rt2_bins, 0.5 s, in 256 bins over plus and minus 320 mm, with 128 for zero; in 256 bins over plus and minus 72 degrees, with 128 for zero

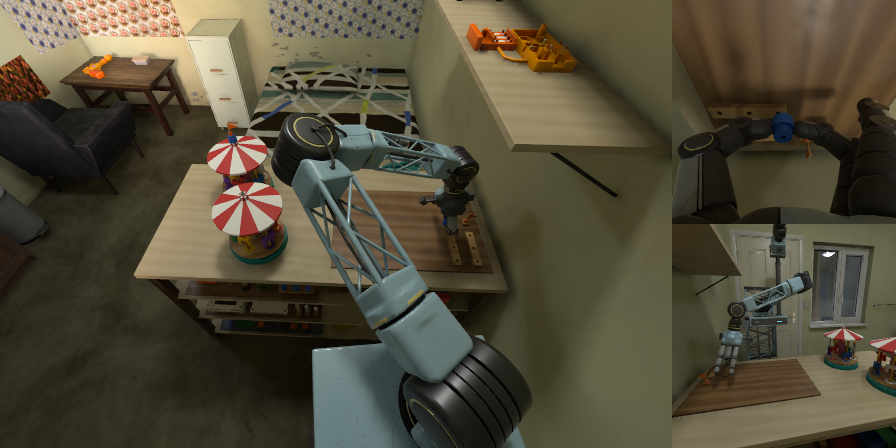R 614 -247 88, 2 -20 -98, 99 -13 5, 24, tips 0 -26 157, 30 103 173, 0 21 159, -30 108 170. Camera 15 197 897, 61 -5 -79, -8 -100 0

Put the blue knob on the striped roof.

0 131 179 146 128 128 138 240 128 128 128 128 128 128 128 128 128 128 128 128
